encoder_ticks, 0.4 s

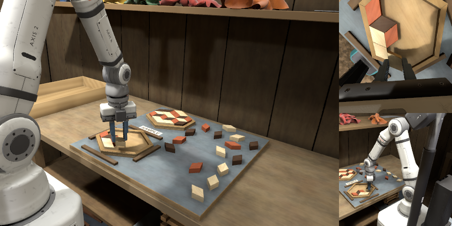R joints -11 20 132 0 28 -48, 434 69 76, 0 0 -100, 86 -51 1, 29. Torso joints 533. Base. Camera -115 -536 495, 75 55 -37, 60 -80 4
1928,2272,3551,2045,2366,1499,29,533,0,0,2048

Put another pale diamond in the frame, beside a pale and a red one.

1927,2273,3550,2050,2366,1491,0,533,0,0,2048
